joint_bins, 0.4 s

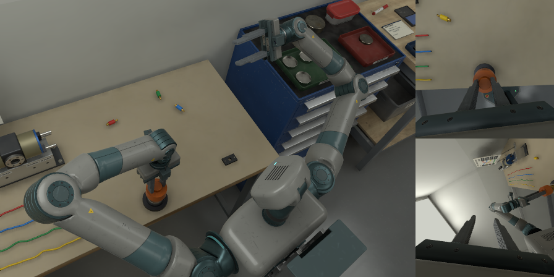R joints 99 69 -65 107 -7 52 -110, 482 -206 483, 1 100 7, -55 7 -83, 54. L joints 130 35 -112 136 -64 71 -93, 395 140 113, 0 0 -100, -5 -100 0, 35. Torso joints 578. Camera -69 527 1316, 35 -45 -82, -62 -77 15

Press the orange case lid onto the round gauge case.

128 128 128 128 128 128 128 107 124 127 126 130 122 125 131 50 128
